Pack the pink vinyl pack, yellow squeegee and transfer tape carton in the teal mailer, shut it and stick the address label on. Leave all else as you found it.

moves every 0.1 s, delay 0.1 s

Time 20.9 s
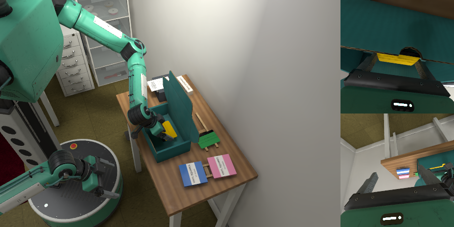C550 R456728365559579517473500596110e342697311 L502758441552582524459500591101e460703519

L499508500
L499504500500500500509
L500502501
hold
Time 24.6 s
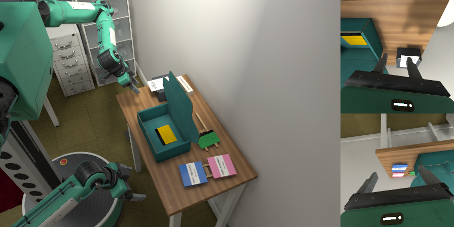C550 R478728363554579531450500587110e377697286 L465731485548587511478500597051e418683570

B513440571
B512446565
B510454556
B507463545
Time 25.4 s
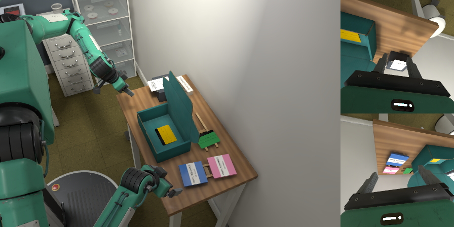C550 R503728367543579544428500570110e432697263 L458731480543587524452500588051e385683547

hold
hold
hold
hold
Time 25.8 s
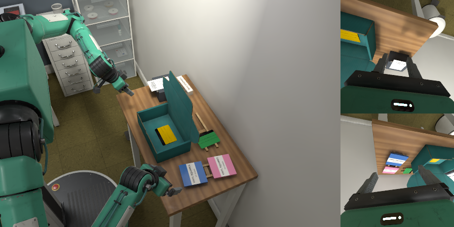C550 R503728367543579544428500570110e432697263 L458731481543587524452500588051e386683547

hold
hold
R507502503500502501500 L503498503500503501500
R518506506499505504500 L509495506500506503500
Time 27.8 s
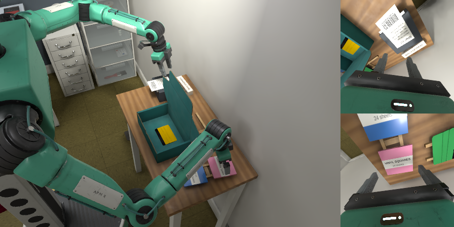C550 R559746399524597505478500598110e479710332 L505724507525596489550497586051e405665548

R499499499500500500500 L528509511500519501500
L527513511501519501500
L526519510501519500500
L524526509501519499500
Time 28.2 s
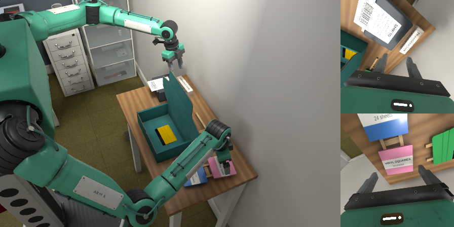C550 R559746399524597505478500598110e479710332 L516728512520597484570498572051e413666543

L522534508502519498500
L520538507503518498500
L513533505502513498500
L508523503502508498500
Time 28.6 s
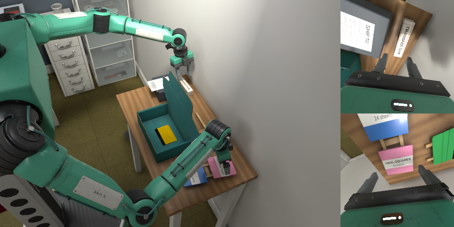C550 R559747399524597505478500598110e479710332 L526744516517597481587495549051e424673532

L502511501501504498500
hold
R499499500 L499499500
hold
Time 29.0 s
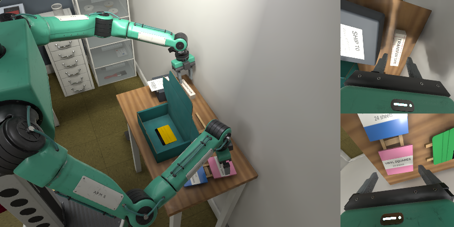C550 R559746399524597505478500598110e479710332 L527747516517597481588493546051e425675531

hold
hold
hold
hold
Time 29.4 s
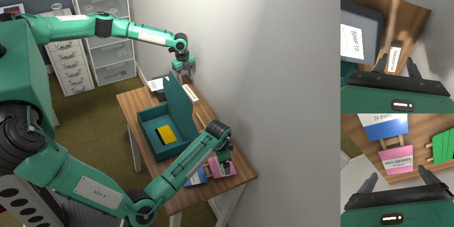C550 R559747399524597505478500598110e479710332 L527747516518597481588493546051e425675531

hold
R500505500 L500499497
R501513501500499500500 L501499494500500501500
R502523502 L502499490e510497493
R503528501 L504498486
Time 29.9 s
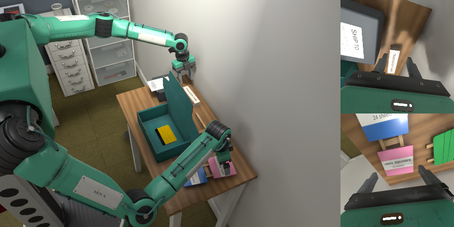C550 R560749399524597505478500597110e479710332 L527747515517597481588493546051e426675530

R502526501 L505498483
R502520500 L504498484500500501500
R501512499 L503498488
R499506499 L502499492
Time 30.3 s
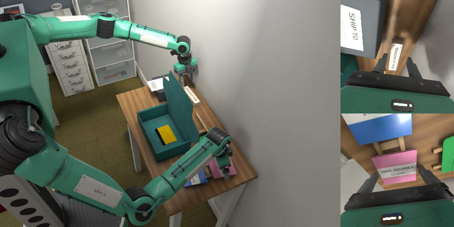C550 R561760400523597505477500597110e478712335 L529747509516597481588494546051e429674528

L500499496
hold
hold
hold
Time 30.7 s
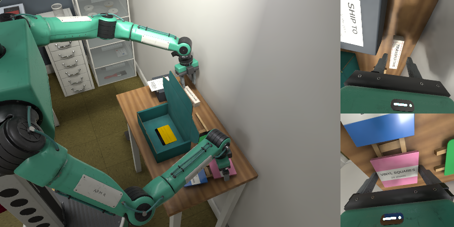C550 R561762400524597505477500597110e477712335 L530747507516597481588495546051e430674527

R500499500500500500488
hold
R499499500
hold
hold
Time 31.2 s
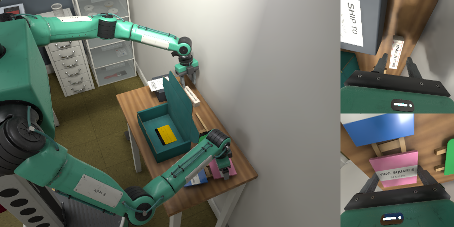C550 R561762400523597505477500597100e478712335 L530747507516597481588495546051e430674527

R499496499
R498492499
R496482496501500500500
R491474492502499500500
R480472482504500501500
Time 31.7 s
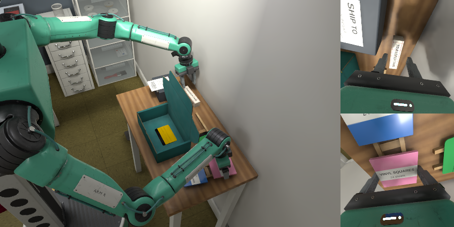C550 R560757399523597506477499597100e477712332 L530747507516597481588495546051e430674527

R468475473506500501500
R460479469505500501500
R457481472503500501500
R454482477500501500500
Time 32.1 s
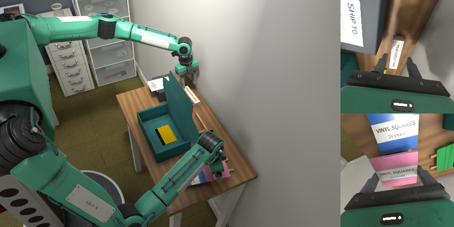C550 R547747388522597513477492597100e468716315 L530747507516597481588495546051e430674527

R452483484498500499500
R453485501497496499500
R456487518497493499500
R461490534497491499500
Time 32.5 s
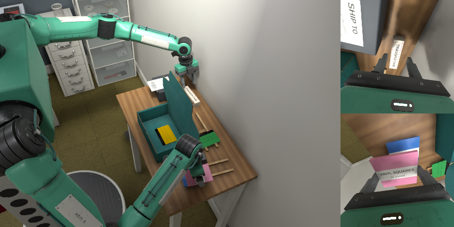C550 R528741385524597512474495596100e461718308 L530747507516597481588495546051e430674527

R466492543498490499500
R471494547499490499500
R474495548499490499500 L499500499
R476497549499490499500 L500503494
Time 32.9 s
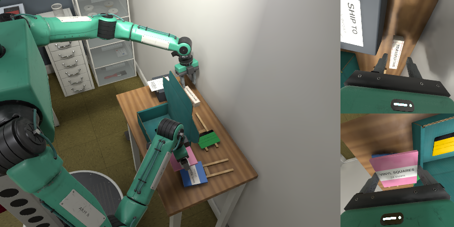C550 R516738400524596512462498593100e462720316 L530747507516597481588495546051e430674527

R477498550499490500500 L503509489
R477500550499490501500 L505519485
R478501550500490501500 L505527484
R480504549500490501500 L503527489
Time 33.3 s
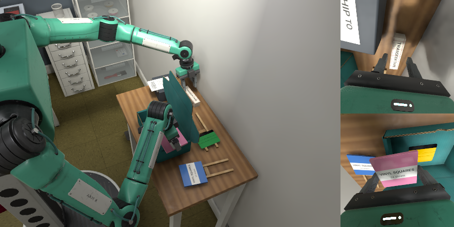C550 R505738423522597514448500585100e465722336 L532753503516597481588495546051e433678521

R481506546499491501500 L502521494
R485505535499493501500e505497528 L500513497
R490503523500495501500 L499506499
R496501510 L499501499
